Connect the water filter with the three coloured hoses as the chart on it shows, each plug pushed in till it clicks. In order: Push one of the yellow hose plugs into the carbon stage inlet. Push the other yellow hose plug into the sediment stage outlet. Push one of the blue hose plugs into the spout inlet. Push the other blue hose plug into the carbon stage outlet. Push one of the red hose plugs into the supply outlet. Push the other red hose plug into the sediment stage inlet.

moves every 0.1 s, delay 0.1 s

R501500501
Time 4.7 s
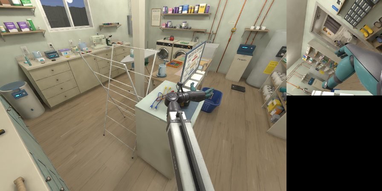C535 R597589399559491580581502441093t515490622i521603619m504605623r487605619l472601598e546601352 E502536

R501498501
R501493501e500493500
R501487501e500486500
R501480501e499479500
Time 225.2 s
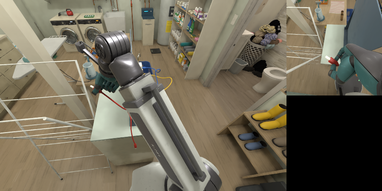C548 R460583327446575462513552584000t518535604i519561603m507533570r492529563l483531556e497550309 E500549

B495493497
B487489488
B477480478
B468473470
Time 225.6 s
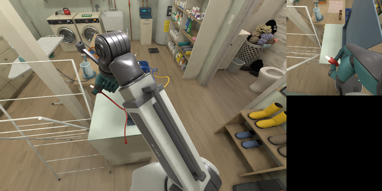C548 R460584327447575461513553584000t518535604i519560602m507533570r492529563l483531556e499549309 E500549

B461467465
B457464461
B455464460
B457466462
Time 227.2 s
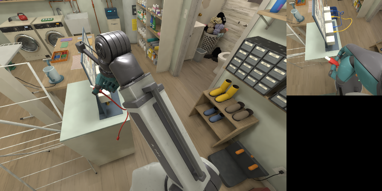C548 R460583327446575461513552584000t518535605i519560602m507533570r492529563l483531556e500549309 E500549

R505507513501498499500
R509516526502495498500
R513523537504493497500t503513493i502490495
R517527541505492496500t503515491i503488493
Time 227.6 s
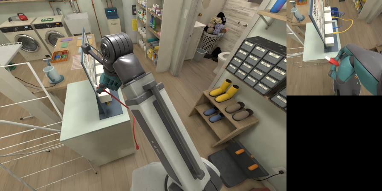C548 R462588334450577460510551586000t518535605i519560602m507533570r492529563l483531556e500552314 E500549

R519530542506491497500t503518489i503486492
R519532542507491497500t503520487i504485490
R517534542507491498500t503523484i504483488
R515535542506491499500t503525482i504482486
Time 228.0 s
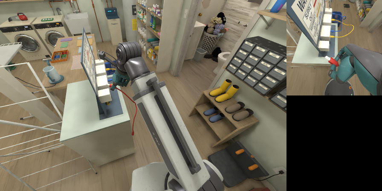C548 R470601351458582460500543590000t518535605i519559601m507533570r492529563l483531556e505561326 E500549

R513537541506490499500
R512538540507490499500i504482487
R510538539509490497500i504483488
R510538539510490495500
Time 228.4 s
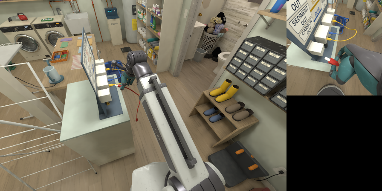C548 R475617368465585461486536592000t517535605i520558600m507533570r492529563l483531556e509574340 E500549

R510537537510489492500t505525480i504483489
R510535534511489489500
R507533529511489488500
R504530524509490488500
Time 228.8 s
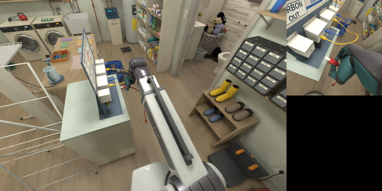C548 R479633382482593469474526593000t518535606i519558600m507533570r492529563l483531556e509585350 E500549

R499527517508491489500
R494524512507492490500t504525479i504484490
R490519505505495494500
R488514501503498497500
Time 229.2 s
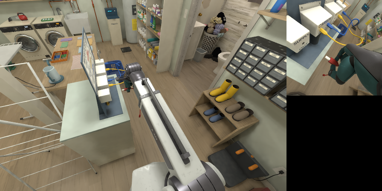C548 R478644389499597478466521592000t519535606i519558600m507533570r492529563l483531556e503594354 E500549

R492508499
Rt502522482i503487493r500500499
Rt501518486i502491496m500499498r500499498l500500499
Rt500513489i501495499
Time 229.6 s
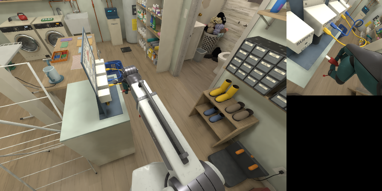C548 R475647389501598479465520592000t520535606i519558600m507533570r492529563l483531556e499597354 E500549

Rt500513490m500500499r500500499l501500500
Rt500512491i499492497l501500501
hold
hold
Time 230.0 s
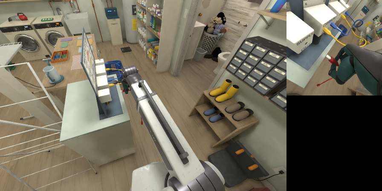C548 R475647389501598479465520592000t519537604i518562603m507532569r492528563l483531555e499597354 E500549

Rt501510494i502490495m500500501
hold
hold
hold
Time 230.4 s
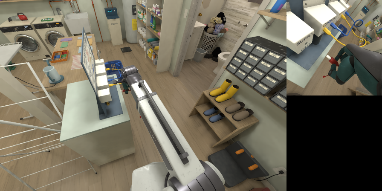C548 R475647389501598479466520592000t518536603i519561603m507532570r492528563l483531556e499597354 E500549

hold
hold
hold
hold
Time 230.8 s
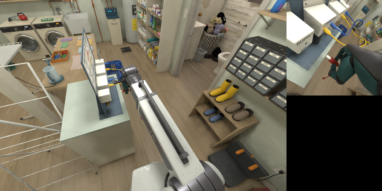C548 R475647389501598479465520592000t518536603i519561603m507532570r492528563l483531556e499597354 E500549

hold
Ri502490494l501500501
hold
hold
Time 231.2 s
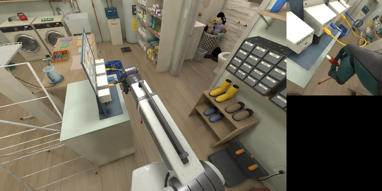C548 R475647389501598479466520592000t518536604i519561603m507532570r492528563l483531556e499597354 E500549

hold
hold
hold
hold
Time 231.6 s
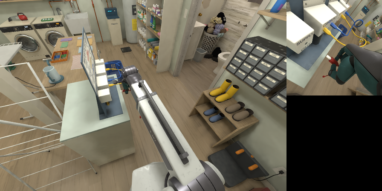C548 R475647389501598479466520592000t518536604i519561603m507532570r493528563l483531556e499597354 E500549

hold
hold
Rt501510495i502490494
hold
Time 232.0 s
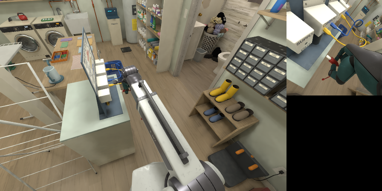C548 R475647389501598479465520592000t518536604i519561603m507532570r493528563l483531556e499597354 E500549

hold
hold
hold
hold
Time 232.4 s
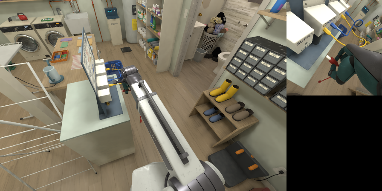C548 R475647389501598479466520592000t518535604i519560602m507532570r493528563l483531556e499597354 E500549

hold
hold
R489502495501501496500
R478505490502502494500
